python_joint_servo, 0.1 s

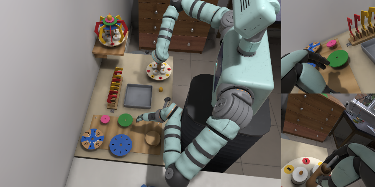R joints 83 49 -108 115 114 -117 -115, 367 -262 117, 23 -11 -97, -41 -91 1, 19, tips 13 22 105, 18 55 105, 3 53 106. L joints 29 50 -69 132 27 -102 146, 359 139 91, 20 -29 -94, -91 -41 -7, 72, tips 13 3 105, 18 -82 106, 4 -82 106. Torso joints 315. Base. Camera 243 674 1082, 15 -56 -81, -97 -25 0
right.servo_j([1.446, 0.863, -1.884, 1.999, 1.984, -2.049, -2.008])
right.gripper.move(0.019)
right.move_thumb(0.013, 0.022, 0.105)
right.move_index(0.018, 0.055, 0.105)
right.move_middle(0.003, 0.053, 0.106)
left.servo_j([0.510, 0.867, -1.197, 2.295, 0.467, -1.780, 2.544])
left.gripper.move(0.072)
left.move_thumb(0.013, 0.003, 0.105)
left.move_index(0.018, -0.082, 0.106)
left.move_middle(0.004, -0.082, 0.106)
torso.move(0.315)
base.move(0.000, 0.000, 0.000)

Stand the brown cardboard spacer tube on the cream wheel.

right.gripper.move(0.005)
right.move_thumb(0.014, 0.028, 0.103)
right.move_index(0.017, 0.052, 0.104)
right.move_middle(0.003, 0.050, 0.104)
left.servo_j([0.514, 0.886, -1.194, 2.299, 0.469, -1.759, 2.535])
